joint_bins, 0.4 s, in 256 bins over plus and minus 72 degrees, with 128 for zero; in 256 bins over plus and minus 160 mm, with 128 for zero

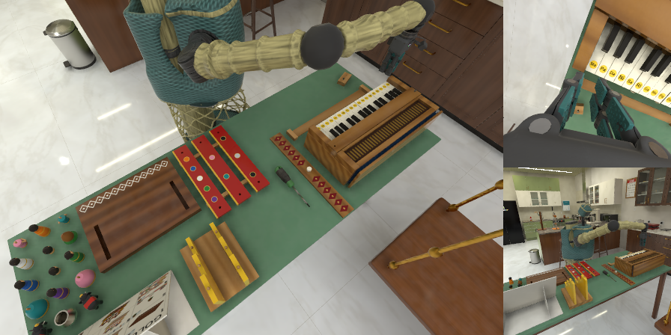R joints 118 18 65 79 119 81 86, 842 0 179, 0 -1 -100, -55 -83 1, 23. Torso joints 456. Base. Camera 481 -998 890, -12 47 -87, 97 23 -1

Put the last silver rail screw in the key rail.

130 129 128 151 125 118 139 52 128 128 128 128
